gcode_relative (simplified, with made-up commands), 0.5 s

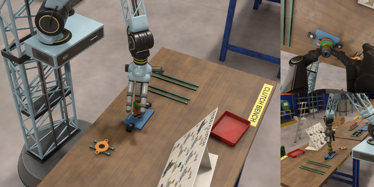R 563 -1 148, 1 -2 -100, 44 -90 2, 28, tips 0 -29 176, 30 113 166, 0 22 177, -30 113 166. Base. Camera 1298 -1072 1256, -43 63 -65, 82 58 1

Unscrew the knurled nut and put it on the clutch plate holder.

G91 G1 X0.8 Y1.4 Z-0.8 A-0.2 B0.3 C54.5 S13.1
M100 (index) 0.0 -12.2 6.2
M100 (ring) 0.0 -12.2 6.2
